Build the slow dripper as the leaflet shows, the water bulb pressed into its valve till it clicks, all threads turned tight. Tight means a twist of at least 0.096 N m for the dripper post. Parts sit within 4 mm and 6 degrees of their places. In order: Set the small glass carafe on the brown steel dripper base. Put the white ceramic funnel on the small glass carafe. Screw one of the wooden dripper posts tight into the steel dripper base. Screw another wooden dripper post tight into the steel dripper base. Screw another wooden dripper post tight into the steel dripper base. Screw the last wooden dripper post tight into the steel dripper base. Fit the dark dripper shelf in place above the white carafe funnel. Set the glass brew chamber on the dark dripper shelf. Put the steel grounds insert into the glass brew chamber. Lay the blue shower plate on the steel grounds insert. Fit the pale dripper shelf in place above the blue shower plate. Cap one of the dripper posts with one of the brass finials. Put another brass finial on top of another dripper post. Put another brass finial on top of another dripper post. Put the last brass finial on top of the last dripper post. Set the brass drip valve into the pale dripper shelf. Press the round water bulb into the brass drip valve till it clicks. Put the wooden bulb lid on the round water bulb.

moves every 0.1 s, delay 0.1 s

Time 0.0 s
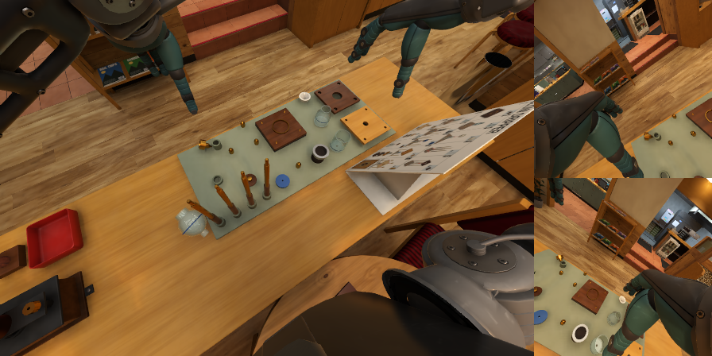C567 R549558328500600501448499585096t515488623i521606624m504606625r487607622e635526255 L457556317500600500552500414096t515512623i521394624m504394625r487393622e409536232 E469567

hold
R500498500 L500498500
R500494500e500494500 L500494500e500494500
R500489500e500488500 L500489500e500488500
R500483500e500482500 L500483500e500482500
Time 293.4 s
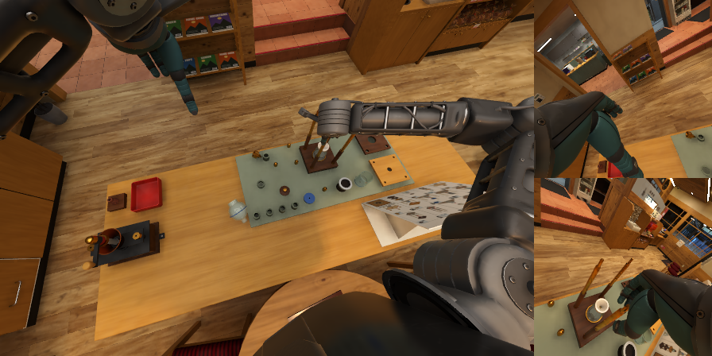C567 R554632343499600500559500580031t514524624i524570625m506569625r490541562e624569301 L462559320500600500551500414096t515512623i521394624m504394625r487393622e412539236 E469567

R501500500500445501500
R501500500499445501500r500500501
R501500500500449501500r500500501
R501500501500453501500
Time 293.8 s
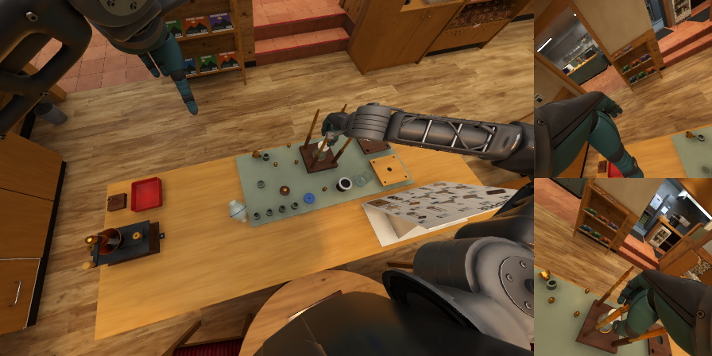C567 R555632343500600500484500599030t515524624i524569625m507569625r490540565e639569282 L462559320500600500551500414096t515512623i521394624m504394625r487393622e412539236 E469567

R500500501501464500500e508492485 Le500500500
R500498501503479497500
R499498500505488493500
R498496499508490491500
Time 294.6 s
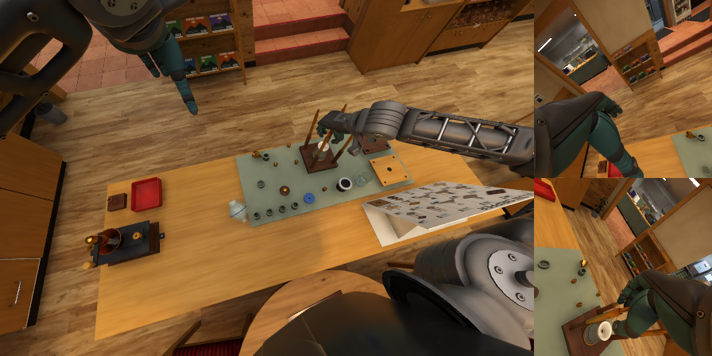C567 R555630344517597519430498571030t515524624i524569625m507569625r490540566e642566275 L462559320500600500551500414096t515512623i521394624m504394625r487393622e412539236 E469567

R499500498512488492500
R499501498513489493500
R500502497513489494500
R501502498512488494500
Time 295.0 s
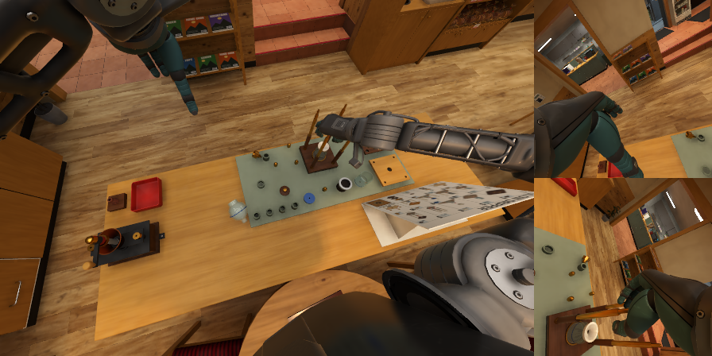C567 R555629344523589539419495558030t515524624i524569625m507569625r490540566e643566274 L462559320500600500551500414096t515512623i521394624m504394625r487393622e412539236 E469567

R500502498512488493500
R500501499513488493500
R500502498513488494500
R501502498513488494500
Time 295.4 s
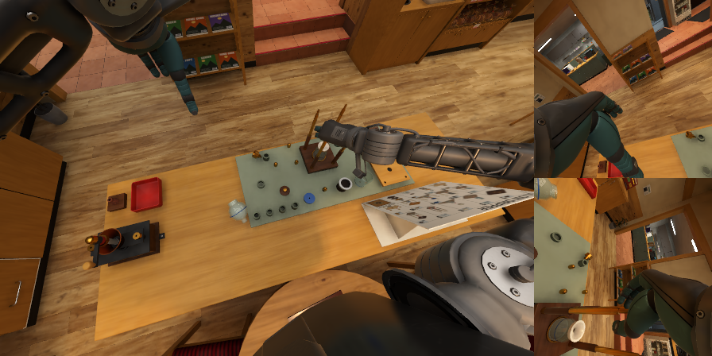C567 R555630343523578559409495542030t515524624i524569625m507569625r490540566e644565271 L462559320500600500551500414096t515512623i521394624m504394625r487393622e412539236 E469567

R501501498513489493500
R501501498513489493500
R500505498513490494500e503504494
R500511497515493495500
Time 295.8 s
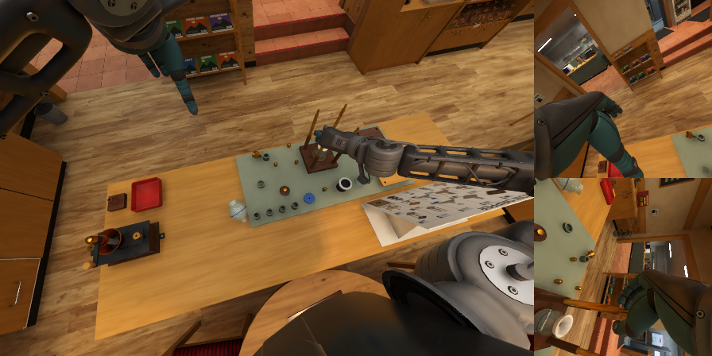C567 R555630343519563576403498525030t515524624i524569625m507569625r490540566e645564268 L462559320500600500551500414096t515512623i521394624m504394625r487393622e412539236 E469567

R499518497516496495500
R498526497515498496500
R498535498514499497500
R499546499513500497500
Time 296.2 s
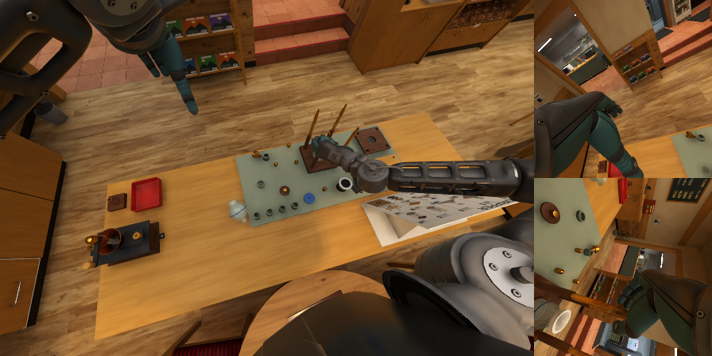C567 R555638343518544588402500520030t515524624i524569625m507569625r490540566e644568271 L462559320500600500551500414096t515512623i521394624m504394625r487393622e412539236 E469567

R499553499512500498500
R499554499511500498500e466528545
R499549498509500498500e469531534
R500539498507500499500e476530520
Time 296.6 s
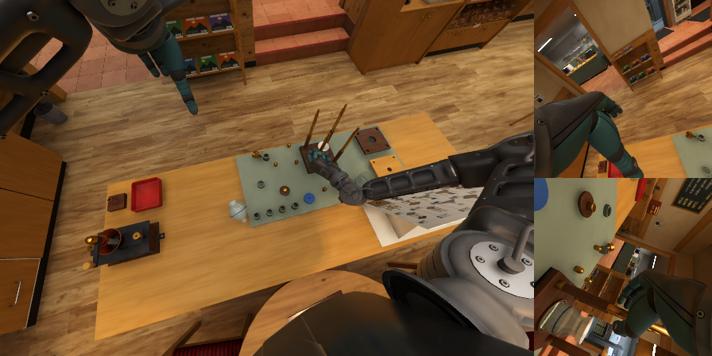C567 R555660343520528594402500520030t515524624i524569625m507569625r490540566e633577290 L462559320500600500551500414096t515512623i521394624m504394625r487393622e413539236 E469567

R500524500504500499500
R500511500
hold
hold
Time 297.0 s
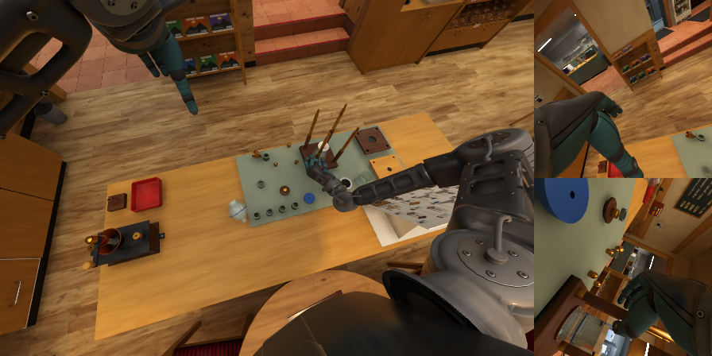C567 R554668342520523595402500520030t515524624i524569625m507569625r490540566e626586296 L462559320500600500551500414096t515512623i521394624m504394625r487393622e413539236 E469567

R501500500500500500500
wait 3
R500499501t500505500i500496500m500495500
hold
R501499501t500505500i500496500m500495500
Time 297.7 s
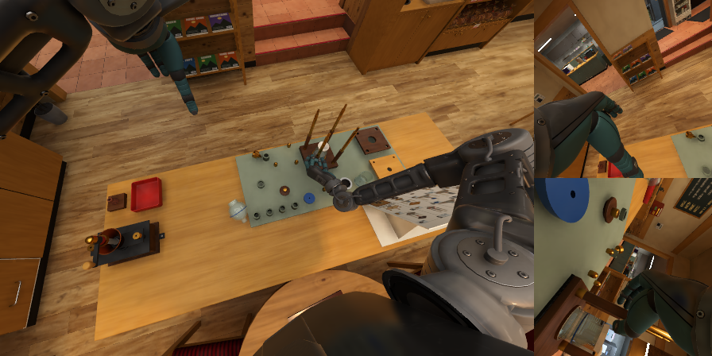C567 R555668343520523595402500520025t515526624i524567625m507566625r490540566e626585296 L462559320500600500551500414096t515512623i521394624m504394625r487393622e412539236 E469567

Rt500504500i500495500m500495500
R500500500t500504500m500495500
Rt500504500i500495500m499500500
Rt500504500i500501500
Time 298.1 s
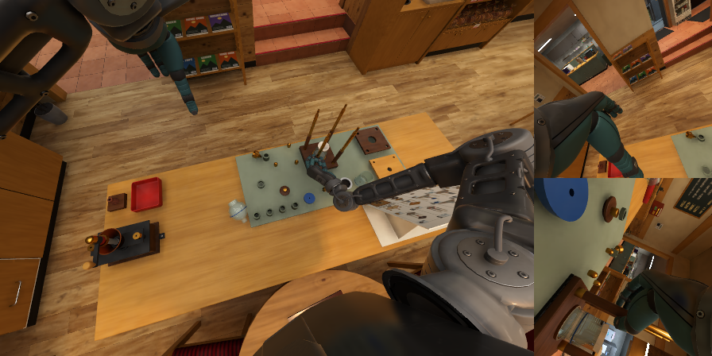C567 R555668343520523595402500520016t515531624i524563625m507562626r490540566e626585296 L462559320500600500551500414096t515512623i521394624m504394625r487393622e412539236 E469567

Rt500506498i499497499m500495498
Rt502516494i498491497m500489496r500500497
R500500500500501500500t503525490i498485495m499485494
R499500500500505500500t503527488i498485494m499485493r500500497
R498500500500510500500m499485493r500500497
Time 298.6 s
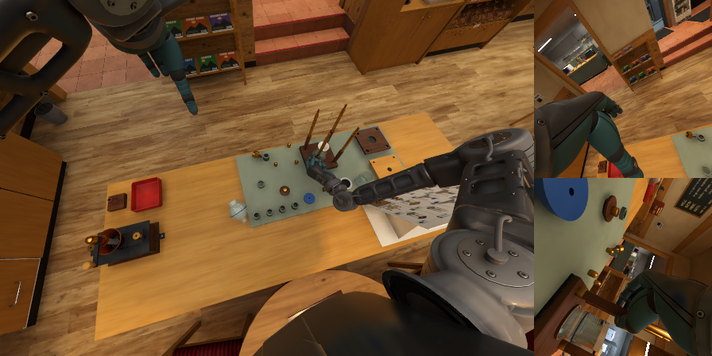C567 R555668343521523595402500522012t515534624i524561625m506561625r490540563e626585296 L462559320500600500551500414096t515512623i521394624m504394625r487393622e413539236 E469567

R498500500500513500500i498485495r500500497
R498500500500513500500i498486495r500500497
R498500500500513499500r500500497
R498500500500514499500
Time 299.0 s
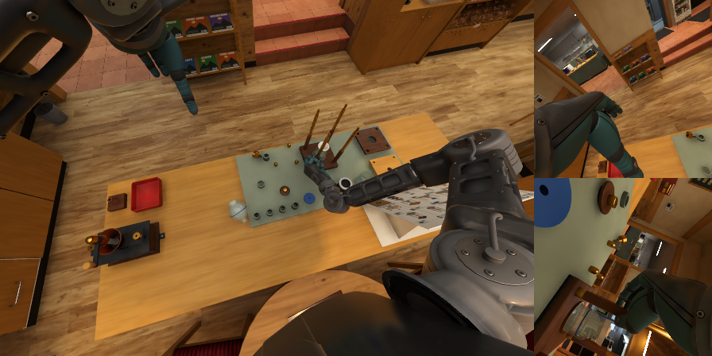C567 R554668343537523590408500538012t515534624i524561625m506560625r490540560e621590299 L462559320500600500551500414096t515512623i521394624m504394625r487393622e413539236 E469567

R499500500500514500500r500501498
R499500500500514500500
R499500501500513500500
R499500501500513500500t504528488r500501499e482510508
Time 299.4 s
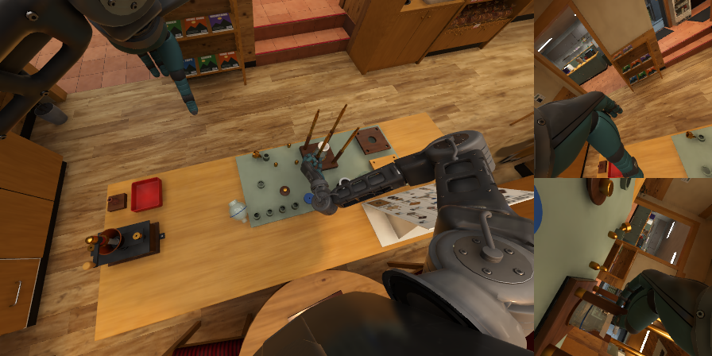C567 R554668343554523581417500556012t515533624i524560625m506560625r490541557e615595302 L462559320500600500551500414096t515512623i521394624m504394625r487393622e413539236 E469567

R499500500501514500500
R499500500501513499500
R500500500500509499500m500487495r500501499
hold
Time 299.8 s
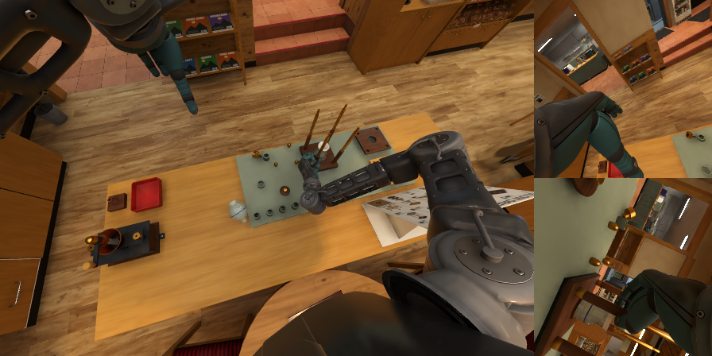C567 R554668343568522570428500569012t515533624i524560625m506560625r490542556e608599305 L462559320500600500551500414096t515512623i521394624m504394625r487393622e413539236 E469567

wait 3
Rt502515495i499494498m499493497
Rt500499500i500499500m500499500
Rt500498500i500502500m500502500
Rt500496500i500504500m500504500
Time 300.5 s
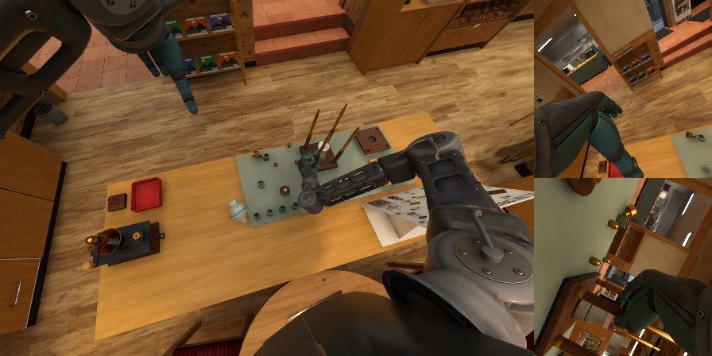C567 R554668343569522569429501571013t515533624i524561625m507561626r490543556e607600305 L462559320500600500551500414096t515512623i521394624m504394625r487393622e413539236 E469567

Rt500492500i500509500m500508499r500499502
Ri499509500m499508499r500498506
Ri499505500m499505500r500497507
Rt500499500i499500500m499501500r500498506
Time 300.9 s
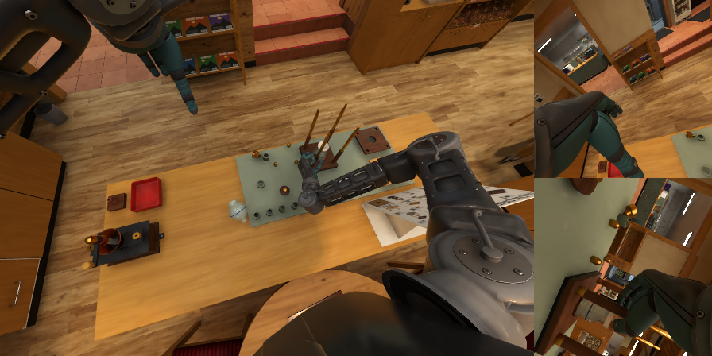C567 R554668343569522569429501571029t515525624i524570625m507569625r490542558e607599305 L462559320500600500551500414096t515512623i521394624m504394625r487393622e413539236 E469567

Rr500500504
Rm500499500r500500503
hold
hold
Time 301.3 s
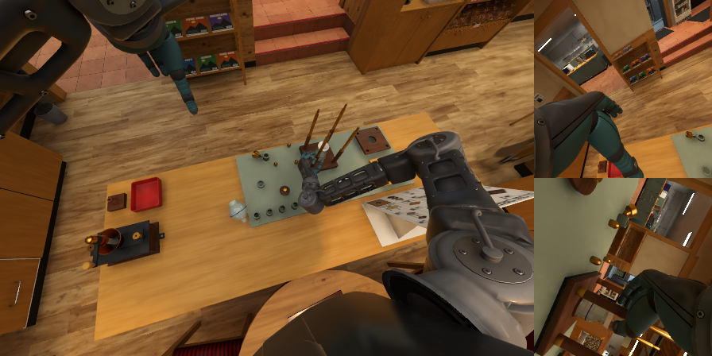C567 R554668343569522569429501571030t515524624i523570625m506570625r490540565e607599305 L462559320500600500551500414096t515512623i521394624m504394625r487393622e413539236 E469567

hold
hold
R500500499500495500500
R501500499500490500500
R503500499500485500500
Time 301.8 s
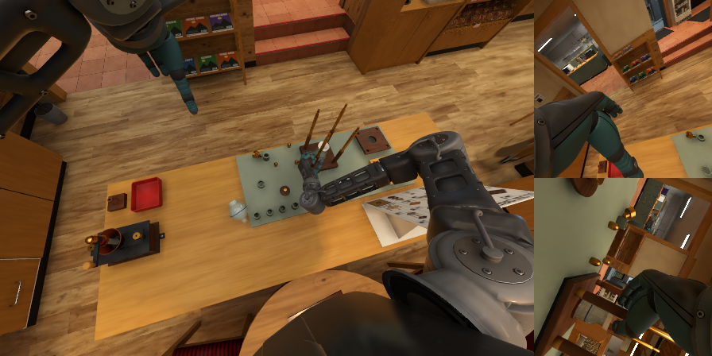C567 R554668343566522572426501567030t515524624i523570625m506569625r490540566e608599305 L462559320500600500551500414096t515512623i521394624m504394625r487393622e413539236 E469567

R503499499500482501500
R503500498500481500500
R503500498500481500500
R503500498500481500500
